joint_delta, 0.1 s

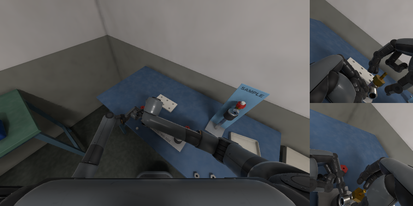R joints 28 20 -59 106 1 -83 63, 507 34 126, 0 0 -100, 99 11 0, 39, tips 17 19 124, 26 75 125, 6 74 125, -13 40 67. L joints -3 14 -7 95 89 -54 -1, 501 69 85, -13 -96 -25, -99 13 0, 0, tips 23 -44 81, 24 -48 124, 6 -44 75, -13 -40 67. Torso joints 798. Base. Head 0 52. Camera 125 2 696, 62 0 -79, 0 -100 0

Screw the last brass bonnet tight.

R532597505544674652281501t500499500i500501500m500500500r500500500 L501500501499501499500500t500500499i500500500m500500500r500500500 B500500500
